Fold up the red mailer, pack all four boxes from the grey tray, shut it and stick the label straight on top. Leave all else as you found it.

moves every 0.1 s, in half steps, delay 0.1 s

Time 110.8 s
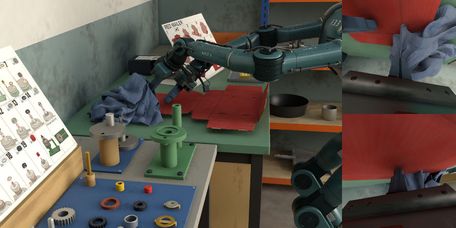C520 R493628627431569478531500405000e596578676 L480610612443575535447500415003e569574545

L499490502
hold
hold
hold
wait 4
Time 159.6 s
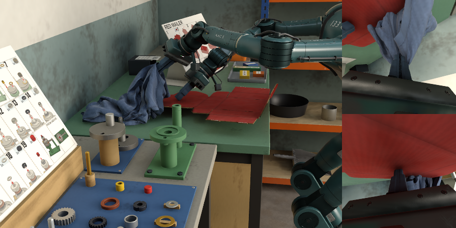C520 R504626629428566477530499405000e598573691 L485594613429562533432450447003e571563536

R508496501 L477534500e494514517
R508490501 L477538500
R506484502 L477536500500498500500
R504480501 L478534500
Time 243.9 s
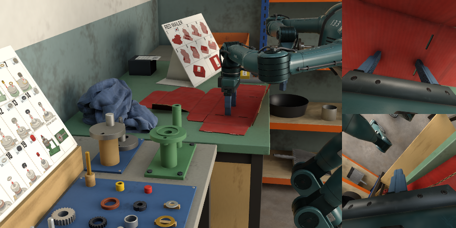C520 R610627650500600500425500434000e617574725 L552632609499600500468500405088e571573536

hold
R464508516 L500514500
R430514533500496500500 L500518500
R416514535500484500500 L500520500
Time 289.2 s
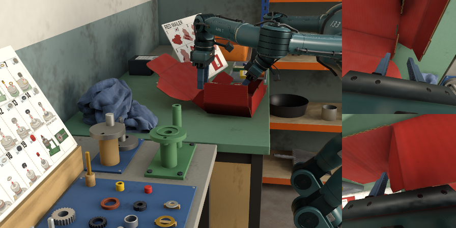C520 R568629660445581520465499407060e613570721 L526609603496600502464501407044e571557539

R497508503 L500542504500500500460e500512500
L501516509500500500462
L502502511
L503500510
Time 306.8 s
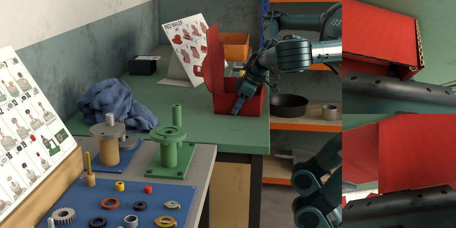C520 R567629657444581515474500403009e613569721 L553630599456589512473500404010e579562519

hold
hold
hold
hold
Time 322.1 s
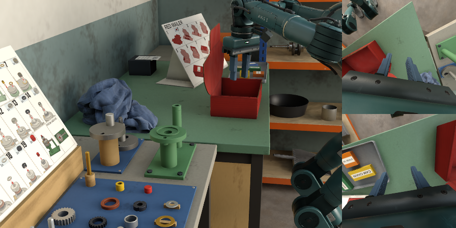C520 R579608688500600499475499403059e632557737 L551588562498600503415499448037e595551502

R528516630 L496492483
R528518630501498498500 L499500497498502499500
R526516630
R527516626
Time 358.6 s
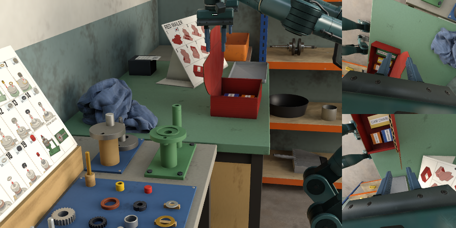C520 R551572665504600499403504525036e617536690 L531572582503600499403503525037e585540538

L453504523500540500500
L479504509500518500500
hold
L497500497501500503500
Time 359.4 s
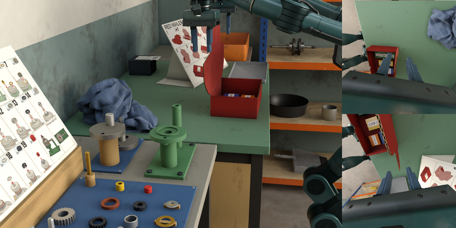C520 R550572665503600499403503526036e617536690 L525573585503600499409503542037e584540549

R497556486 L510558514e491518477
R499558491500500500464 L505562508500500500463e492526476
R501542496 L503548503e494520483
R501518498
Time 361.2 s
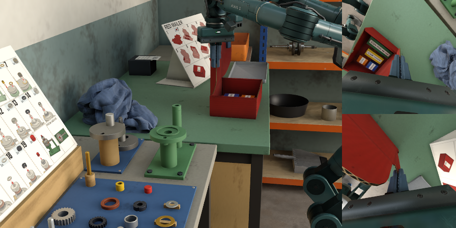C520 R555584660500600500431500573002e620539698 L536586587500600500404500472002e585543531

R509500476500574500500e504482491 L529502520501426498500
R508500473500576500500 L526502523501426498500
R506502472499576504500 L525502524502426501500
R506502472500572506500 L525504524503428503500
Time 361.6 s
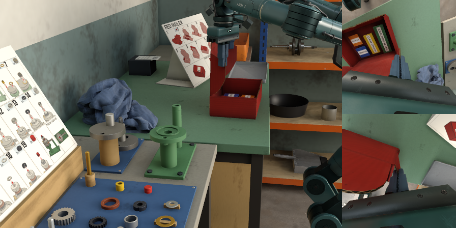C520 R558585655500600501479499598002e621536696 L542586591499600500433499426002e586541530

R513506473499564515500 L528510521507434511500
R519510473501554526500 L533516515512446519500e515488467
R528518476505538536500 L536526505514462531500
R535526481509520544500 L538534495515480540500
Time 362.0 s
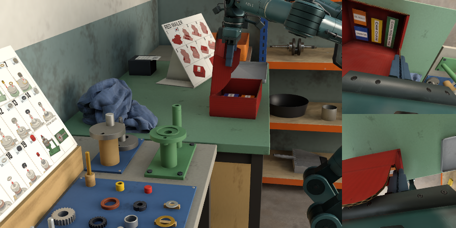C520 R561586650489599503527500596002e624532698 L548587596488599503475500403002e588539527

R538532484511508549500e540466524 L538542491515492544500
R539536487513502550500 L537546488513496545500
R537540488514500548500 L532548489513498545500
R533544491513500545500 L530552490511500545500
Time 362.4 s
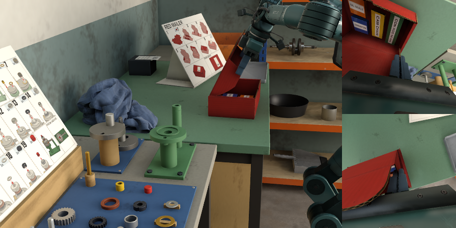C520 R569592647455588513535504594002e632525702 L556595595454588512483505402002e593540514

R529548492512500547500 L525554490513500545500
R526550493512500547500 L520556493513498545500
R517536494508500535500e459518457 L512542496509498533500
R508516497e481508476 L507520498504500512500
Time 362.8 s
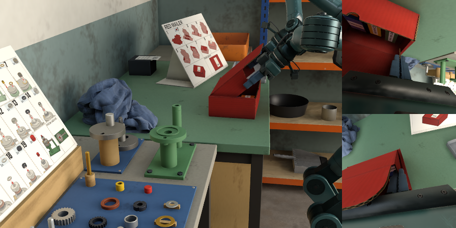C520 R575602645426564520532507595002e627525696 L562605593425563520480508402002e592549511

L502504501500500500500
L500502500
R501500498498500499500
hold
hold
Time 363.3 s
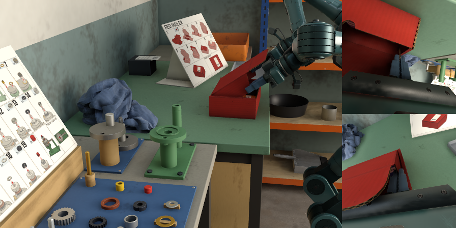C520 R576604645422558521532508595002e624526693 L563607593421558521480508402002e591551512

R497492501500498489500 L496494499493502491500
R492480505500494477500 L491480496486504480525e515460493
R492478505500494477500 L491480496486506480500
L494486498491508490500
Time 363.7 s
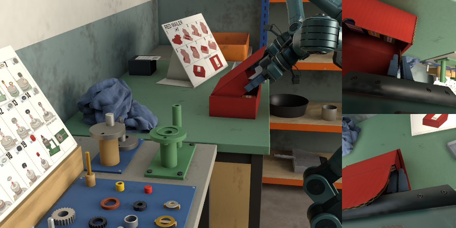C520 R575601645428567519530505595002e628524696 L562605592427566519478504402013e592548511

L497496497492508499500
R500500500500500500500 L497498497493506502500
R500498500500500500500 L512486492493506502500
L535468481494504500500
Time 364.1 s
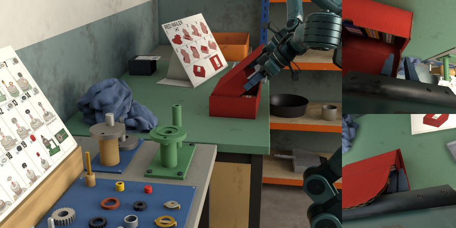C520 R575601646430568519529504596002e629523697 L562604592430568519473499404027e594545510

L528456459489508489500
L497450435480514473500
L474444428473524464500
L468438443470532465540
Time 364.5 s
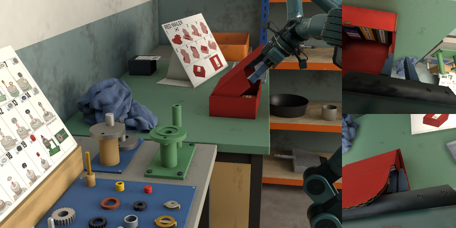C520 R575601646430569519529504596002e630523697 L564594581440579516465492407027e602542500

R498500499 L464430476466548476540e511470506
L460422510463564486540e487456540
L459418536460574493540e472452562
L458418544461580496540e465456576
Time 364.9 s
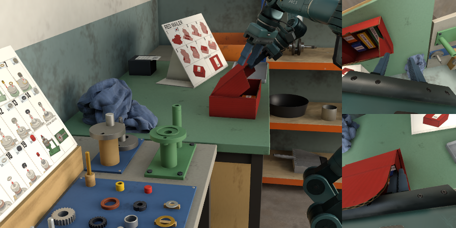C520 R575601646430569519529504595002e630523697 L555576579461591512425476438057e604534503

L469434559465572495540e466458585
L487458580474556496540
L503482604482542497536
R500500500 L515498619486534497500e469480610
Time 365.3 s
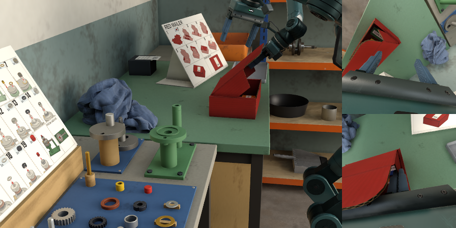C520 R575601645430569519529503596002e629523697 L552566596469595509406471481093e596526523

L523510615489526496500e477484605
L527514598493520497500e486492587
L531522559496514499500e492500548
R500500500499500502525 L537534520e497504507
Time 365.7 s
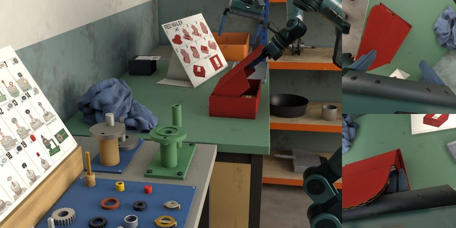C520 R575601645430568519529503596002e629523697 L556568616473596507404473497110e593524539

R500500500502498501500 L530528499500502500500
R499500502504496500500 L515514495
R501500503507494498500
R501500503507494498500
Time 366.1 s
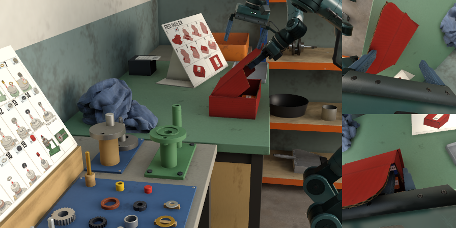C520 R575601646429568519527501596026e630523697 L561573616473596507404473499110e593525539

R515488499505494498500
R538470495e525472501
R547466518498500489500
R538476557490504470500
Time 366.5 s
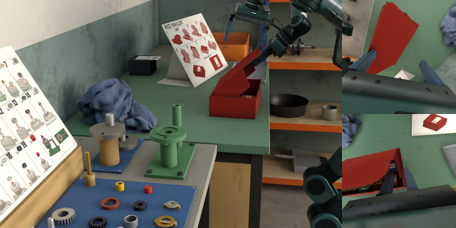C520 R581597646430569519524498597027e632520697 L561573616473596507404473499110e593525539

R522486588484508458500
R507490595481508454540 L499500502
R473494577483504455540
R428500554487500461540
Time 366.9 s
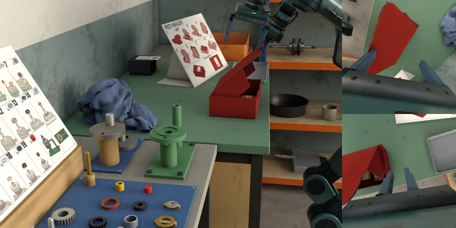C520 R584593663455588512529501596033e648524715 L561573616473596507404473499110e593525539

R400504537492498465540e436520471
R392506530494496466540e419520454
R395506522492496469540e412528443
R403508513493498474500
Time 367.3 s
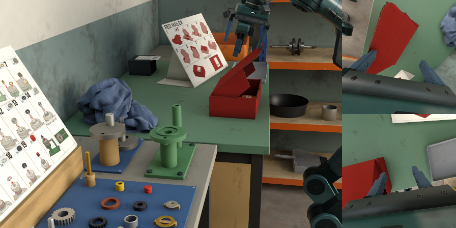C520 R563594671480598505527500596069e638529712 L561573616473596507404473499110e593525539

R414510495495498479500
R428518458499498487500
R442526420500498494500
R454530397
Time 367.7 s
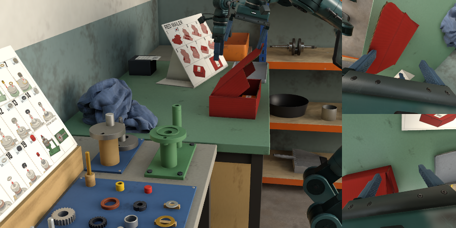C520 R546597666494600501526501597095e620537697 L561573616473596507404473499110e593525539

R461532393
R467536402502500501500
R475546418
R491564450
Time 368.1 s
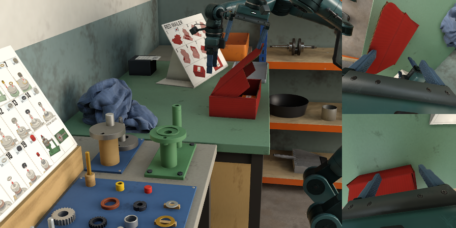C520 R538604645495600502526499597095e610544677 L561573616473596507404473499110e593525539

R503572480
R505548498
hold
hold
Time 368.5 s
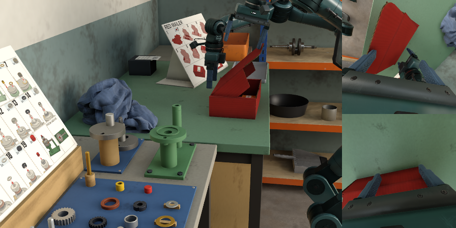C520 R538616640495600502526499597095e607550673 L561573616473596507404473499110e593525539

hold
hold
R500500500 L503506499
R505504498 L518532492
R510510495 L534562483
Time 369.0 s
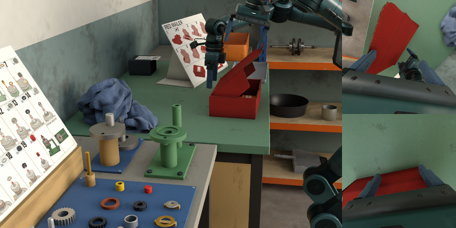C520 R538616640495600502526500597095e607550674 L562574616473596507404473499110e593525539

R513512494 L541584481e492518476
R513510494498500499500 L542594484e491520484
R508506497 L536598490e487526495
L527598491e482532502
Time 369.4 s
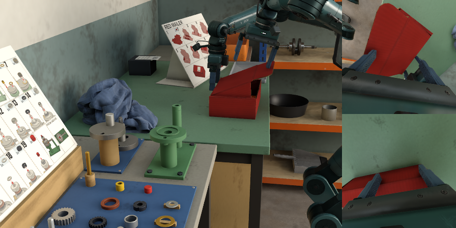C520 R541618639495600501526500597095e608550676 L571592613473596507404473499110e591529535

L520582493501500503500e485526505
L517566494502500507500
L517552496503500510500
L514542497503500514500
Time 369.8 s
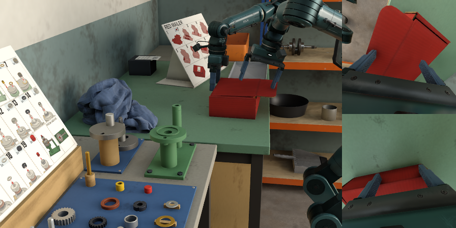C520 R541618639495600501526500597095e608550676 L575609612470595508405470499110e588534535

L510538497506500524500
L505538498508500531500
R500502500 L510532495506500524500
L515520495
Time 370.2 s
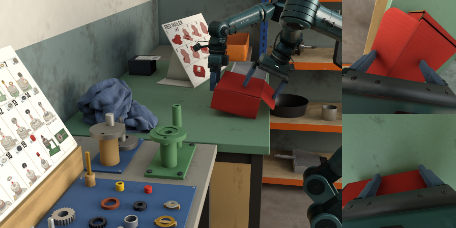C520 R541618639495600501526500597095e608550676 L577616611454588513411454497110e587536537

L510510495495500496500
L505502498493500485500
L499492502493500478500e505492493
L497490503494500476500
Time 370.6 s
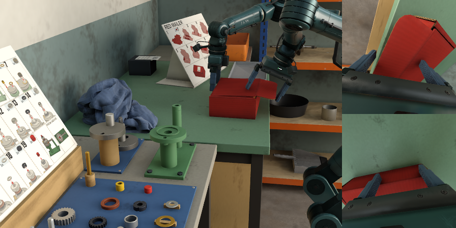C520 R541618639495600501526500597095e608550676 L580617610459591511409459497110e587537538

L483494504494500483500
L474498507496500488500
L479498505
hold
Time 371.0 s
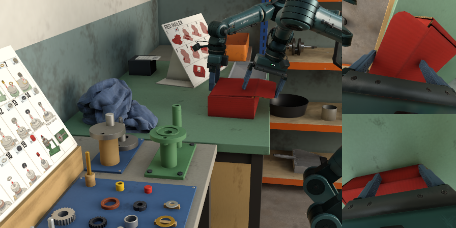C520 R540618640494600501527500596095e608550676 L577616611470595508405470500110e587536537

L489500502
hold
L490500503
L500500500
L512500496502498501500
L515496495499498491500
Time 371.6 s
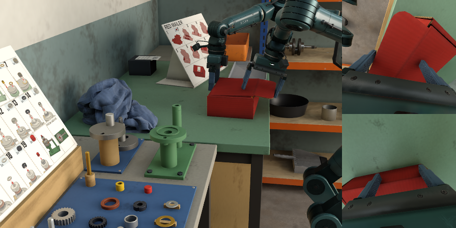C520 R540618640494600501527500596095e608550676 L577616611470595508405470500110e587537537

L511492498496498481500
L497494503496500481500
L483498506
L479506505503498510500
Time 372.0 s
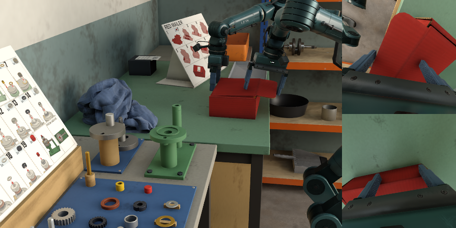C520 R541618639495600501526500597095e608550676 L579614611479598506402479500110e586537536

L481512504507498522500e504490506
L486508503506498517500
hold
hold
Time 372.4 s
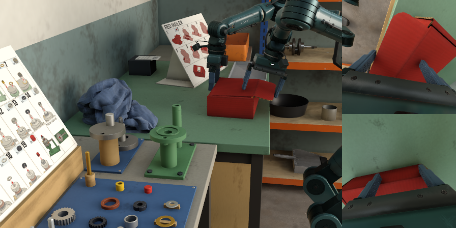C520 R540618640494600502527500596095e608550676 L577616611471596508404471500110e587536537

L486502503505498510500
L483502504507498520500
L481498506509498523500
L476490506507496520500
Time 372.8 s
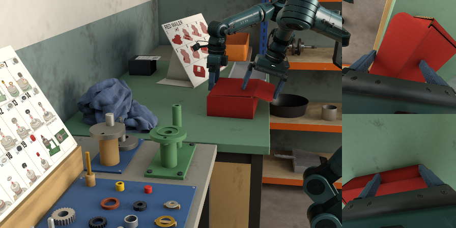C520 R540618640494600502527500596095e608550676 L577616611465593509406465500110e587536537

L471480508
L464470510501498503500
L456464513500498494500
L452464514499496487500
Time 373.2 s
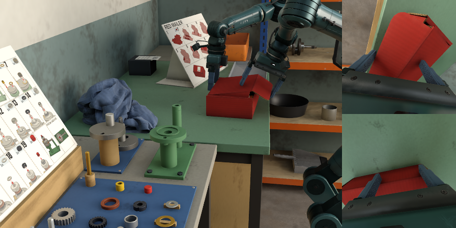C520 R540618641493600502528500596095e608550676 L574613612459591511409459500110e588534537

L445474515498496482500
L442492517498496478500
L448510514497496473500e485524522
L459518512495496473500
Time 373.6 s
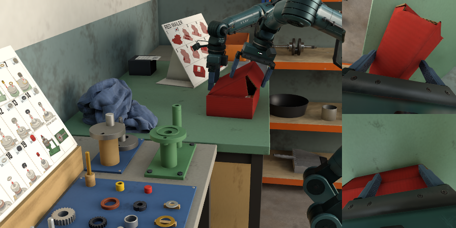C520 R540618640494600502528500596095e608550676 L565606614469595507405469501110e587535538

L478514507496498481500
hold
hold
hold
